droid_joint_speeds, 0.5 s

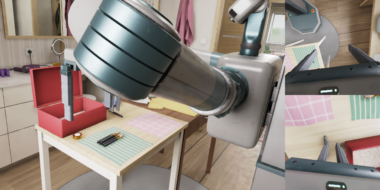R joints 96 12 -112 66 -75 73 -111, 721 -55 54, 0 0 -100, 31 95 0, 26. L joints 16 109 7 129 119 -96 38, 338 467 303, 1 0 -100, 1 100 0, 128. Torso joints 646. Base. Camera -111 859 534, 55 -78 -30, -80 -59 7

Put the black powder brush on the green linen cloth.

[-0.13, 0.00, 0.02, -0.21, -0.04, -0.03, -0.44, 0.80, 0.00, 0.00, 0.00, 0.00, 0.00, 0.00, 0.00, 0.00, 0.000, 0.000, 0.000, 0.000]
